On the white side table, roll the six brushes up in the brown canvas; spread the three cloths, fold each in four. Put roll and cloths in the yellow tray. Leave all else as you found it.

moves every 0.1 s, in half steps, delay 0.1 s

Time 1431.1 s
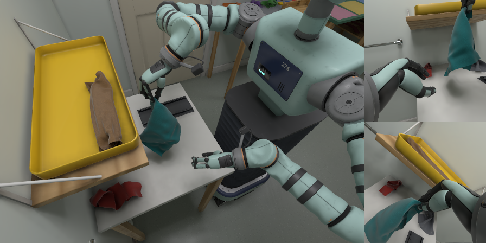C554 R482598341494599490404491472000t511531606i518542606m503545606e491575424 L519639314445571544578526557030t513482604i518440605m504439605e610604252

R497496501503532499500e509472469 L501498512511478505500
R496496498501532498500 L501498512511480505500e498566526
R496496500501530498500 L500498513509480504500e503578535
R497496501503528499500 L498498513509480504500e503578539
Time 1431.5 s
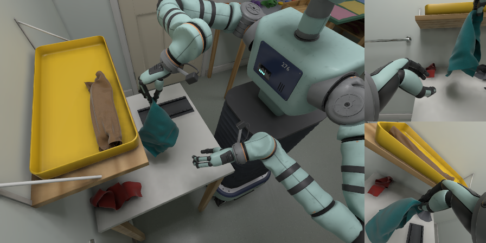C554 R481598341493600493400493497000t511531606i518542606m503545606e493568418 L519639316436565540567523570030t513482604i518440605m504439605e609616256

R500496500503528499500 L498498513509480504500e502576546
R502496501501528498500e516462477 L497500514509480504500e501576552
R502496501501526498500e521456477 L496500518508482506500e498576562
R500496500501526498500e524456474 L492500521509480504500e495578573
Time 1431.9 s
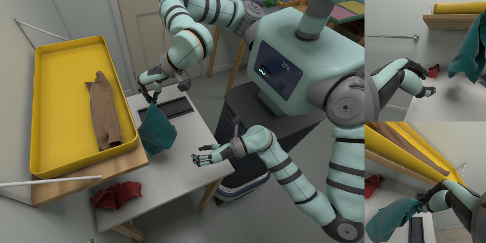C554 R480598341493600496402494518000t511531606i518542606m503545606e496560413 L518639319428561535555519581030t513482604i518440605m504439605e609632266

R499496502503528499500e525458472 L488500523509478504500e489576584
R500496500503528499500e529460470 L486500529509478504500e488568592
R500496500501528498500e529464468 L485502530511478505500e488562597
R500494500500528500500 L482502531511476505500e485550598
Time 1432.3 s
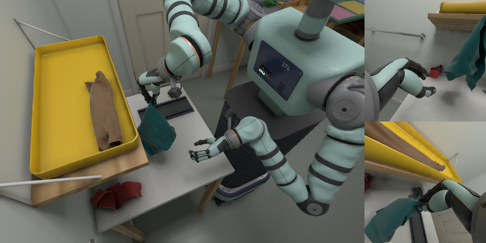C554 R480598340494600500408495539000t511531606i518542605m503545606e502550407 L515640324422556527541514590030t513482604i518440605m504439605e608649284

R503496499500528500500e531474464 L479502532511478505500e479536588
R501496498503528499500e536472464 L479502532511480505500e476522575
R501496498503526499500e533480465 L482502531509480504500e474516565
R503496499501524498500e529486468 L482500531508480506500e474510561
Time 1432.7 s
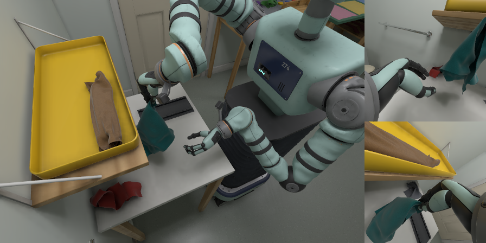C554 R480598340495600502419495558000t510531606i518542605m503545606e509543399 L510641330416551517525507597030t513482604i518440605m504439605e604658304

R503498499501522498500e528490471 L483500530508482506500e477506555
R502496501500518500500 L485500526507484504500e479502547
R502496501500516500500 L487500522505488503500
R502496501502512501500 L490500520505490503500
